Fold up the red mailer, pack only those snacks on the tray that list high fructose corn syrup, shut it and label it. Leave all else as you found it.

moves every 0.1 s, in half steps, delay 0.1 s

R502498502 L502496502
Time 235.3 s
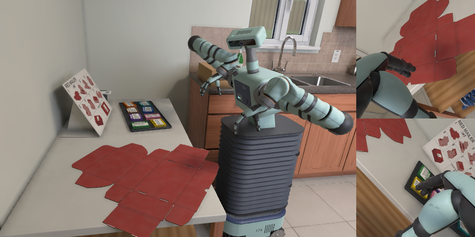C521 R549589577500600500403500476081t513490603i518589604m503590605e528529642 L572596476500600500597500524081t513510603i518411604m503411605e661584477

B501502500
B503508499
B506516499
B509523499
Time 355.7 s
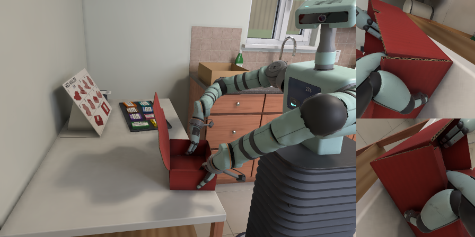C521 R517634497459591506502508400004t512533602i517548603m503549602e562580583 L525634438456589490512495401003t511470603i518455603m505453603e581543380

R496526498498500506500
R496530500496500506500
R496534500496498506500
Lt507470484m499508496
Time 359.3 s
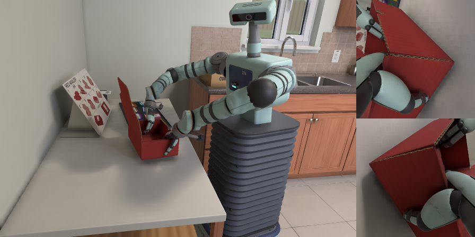C521 R464629539457590490535506407004t512532603i516548604m504549603e495576632 L492629486462589475545495411004t512470603i518455603m503453603e568547439

hold
hold
Ri501480490
hold
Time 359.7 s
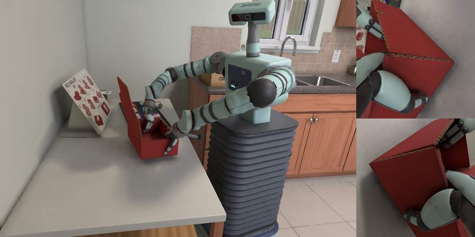C521 R464629538457590490535506407004t512532603i516548604m504549603e495576632 L492629485462589476546495411004t512470603i518455603m503453603e567547439

hold
hold
hold
hold
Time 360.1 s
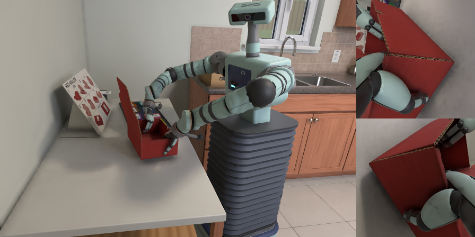C521 R464629539457590490535506407004t512532603i517548604m504549603e495576632 L492629486462589476546495411004t512470603i518455603m503453603e567547439

R502510500 L502512502
R502524500500498500500 L502526502
R502522500 L502522502
R504512500t503521491i500486494m500495498 L502512504t503477490i498514493m501507497
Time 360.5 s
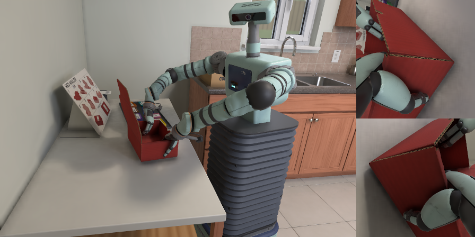C521 R464633539458590490536506407004t512532603i517548604m504549603e495578632 L492633486462589476545495411004t512470603i518455603m503453603e567551439

R504504502t501508497i500495498m500498499 L502504504t501492497i499505498m500502499
Rt500500499i499501500m500501500 L502500502t499500500i499499500m500499500
Rt500499500i499502500m500502500 Lt499500499i497498500m500498500
Rt500499500i500502500m500502500 Lt500501500i499498500m500498500
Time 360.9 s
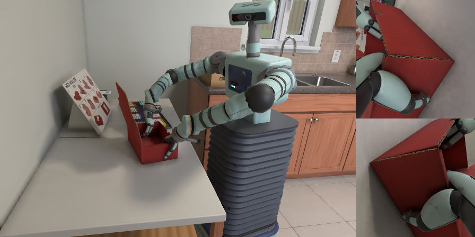C521 R464634538458590489536506407007t512530603i517549604m504550603e496579632 L492634486462589476545495411007t512472604i519454603m503452604e567552439

Rt500499500i500502500m500503500 Lt500501499i500497500m500497500
Rt501494500i500506501m500506501 Lt500505500i500493501m500494501
Rt501490500i500508501m500507501 Lt500508500i500490501m500492501
Rt501492501 Lt500508501i499492501m500493501
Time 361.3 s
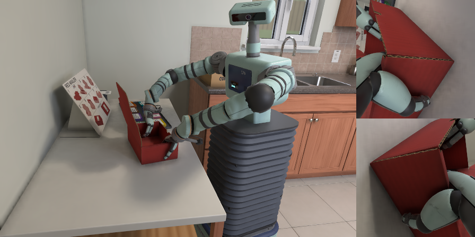C521 R464634538458590490536506407015t512526604i517553605m504554604e496579632 L492634486462590476545495411015t512476604i519448604m503448604e567552440

Rm500503501 Lt501507501i499496501
Lt501501501
Lt500499500i500499500
R502492502t500498500i501503500m499503500 L502492500t500501500i500496500m500496500
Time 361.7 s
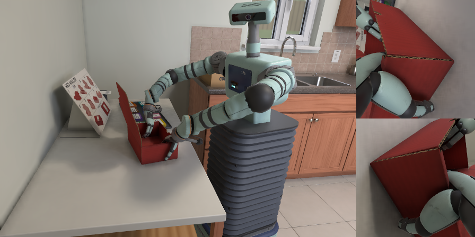C521 R464634538458590490536506407027t512519605i517558605m504559605e496579632 L492634486462590476545495411027t513482605i518442605m503442605e567552440

R504454506t500493500i501508500m499508500 L502454498t500508500i500491501m500491501
R509414510t500489500i500512500m500511500 L504416496t500511500i500488501m500488501
R521398515i500509500m500509500 L506398496i500491500
R527402520500500498500t500499500i499500500m501500500 L506402494502498498500t500499500i500500499m501500500
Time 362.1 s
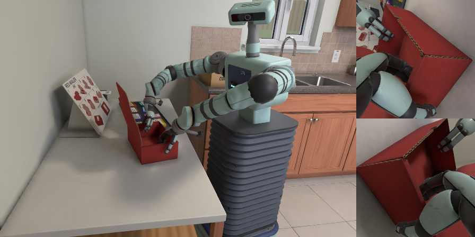C521 R466619540457590489536506407046t512510605i518569605m503569605e494570636 L492619485462589476545495411047t513491605i518431606m503431606e569539439

R510434529503504484500t500497500i500502500m500503500 L509434485512492495500
R486468539506506470500t500492500i500508500m500508500 L515466477522488493500
R473490548508508463500t500486500i500514500m500514500 L516482471528486492500
R469502558508508465500t500486500i500513500m500513500 L516484469530484492500
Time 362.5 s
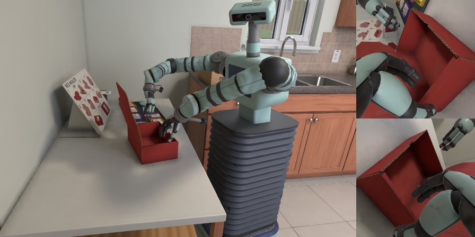C521 R465610549474596494533503406061t512503605i518577605m504576605e494563640 L495609481467594486552506415041t513487605i518434605m504434606e576533436

R468516572506506470500 L518482471530484492500
R467532584504504474500 L520482473530486492500
R463542590505506478500 L520482473529486490500
R465542582505506480500 L516484473528486492500
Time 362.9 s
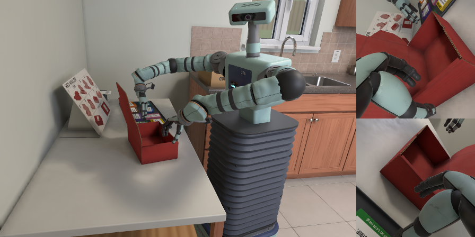C521 R457617566495600499529500404078t512494605i518584605m504584605e496565644 L499606474474597504563520425041t513487605i518434605m504434606e587540431

R479526549 L509490483518492495500
hold
hold
R502496500500500500500
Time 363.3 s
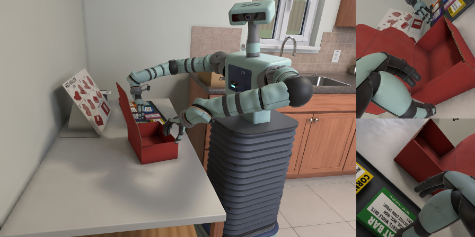C521 R454621573500600500528500404078t512494605i518584605m504584605e497566645 L500605472476597511566524429040t513487605i518434605m504434606e590543430

L504496502
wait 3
R502496502
hold
R502496502
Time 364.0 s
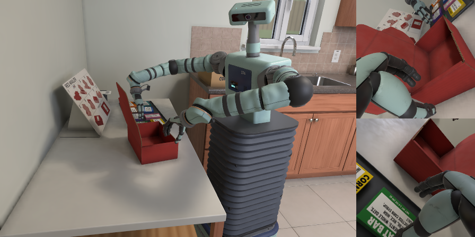C521 R454621573500600500528500404078t512494605i518584605m504584605e497566645 L500605472476597511566524429040t513487605i518434605m504434606e590543430

hold
hold
R504528500
R506558498500498500500
R504560498
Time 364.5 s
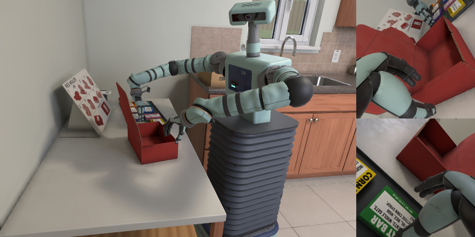C521 R455627573500600500529500404078t512494605i518584605m504584605e497570643 L500605472476597511566524429040t513487605i518434605m504434606e590543430

R502548500
R502526500
hold
hold
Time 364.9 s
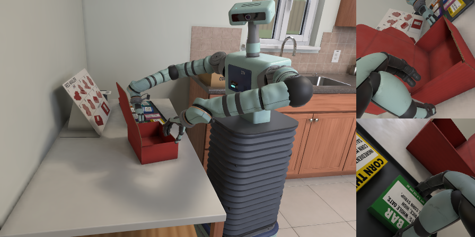C521 R455634572500600500529500404078t512494605i518584605m504584605e498574642 L500605472476597511566524429040t513487605i518434605m504434606e590543430

Rt500502500i500497500m500497500
Rt500508500i500491500m500491500
Rt500506500i500496500m500499500
Rt500506501i500497501m500498500
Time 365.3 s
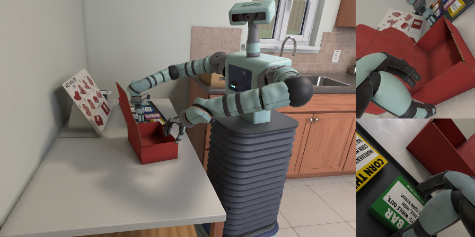C521 R455634572500600500529500404067t513499605i518578605m504579605e498574642 L500605472476597511566524429040t513487605i518434605m504434606e590543430

Rt500512501i500493501m500497500
Rt501519501i500487501m500493500
Rt501518500
R502498506m500494500
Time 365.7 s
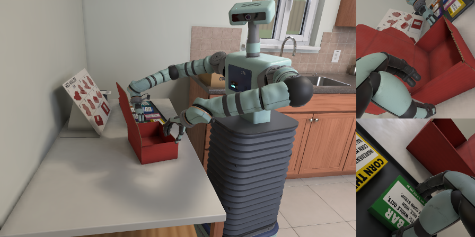C521 R455634572500600500529500404063t513503605i518578606m504578605e498574642 L500605472476597511566524429040t513487605i518434605m504434606e590543430

R500498508
R500500508i499488500
R500494508
R500456506e494472506
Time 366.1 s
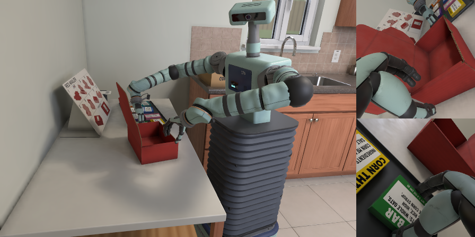C521 R455634574500600500529500404063t513503605i517577606m504578605e498574643 L500605472476597511566524429040t513487605i518434605m504434606e590543430

R500414500500502500500
R506400492500508500500
R513410481500516500500
R516438469500526500500
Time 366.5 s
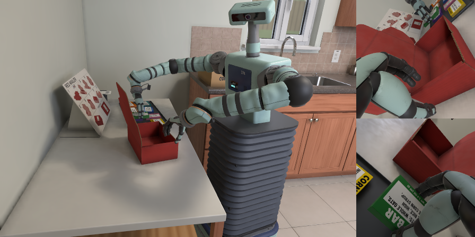C521 R455616572499600500523500403063t513503605i517577606m504578605e497563647 L500605473476597511566524429040t513487605i518434605m504434606e590543430

R518466461500534500500
R520480459500536498500
R520486459498536498500
R520488457498536500500
